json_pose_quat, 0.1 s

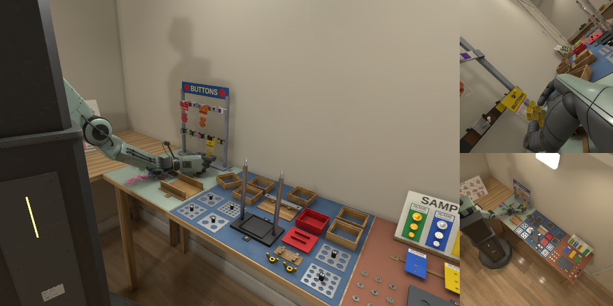R 141 -711 74, 23 -97 -8, -97 -24 10, 23, tips 23 27 129, 22 85 130, 8 54 76, -14 51 67. Base. Camera -827 -32 552, 72 -60 -36, -63 -78 4
{"arm": {"position": [0.141, -0.711, 0.074], "rotation": [0.447, 0.597, -0.425, 0.512], "gripper": 0.023, "thumb": [0.023, 0.027, 0.129], "index": [0.022, 0.085, 0.130], "middle": [0.008, 0.054, 0.076], "ring": [-0.014, 0.051, 0.067]}, "base": [0.000, 0.000, 0.000]}

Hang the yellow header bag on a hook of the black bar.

{"arm": {"gripper": 0.024, "thumb": [0.023, 0.026, 0.129], "index": [0.022, 0.086, 0.130], "middle": [0.008, 0.054, 0.077], "ring": [-0.014, 0.052, 0.068]}}
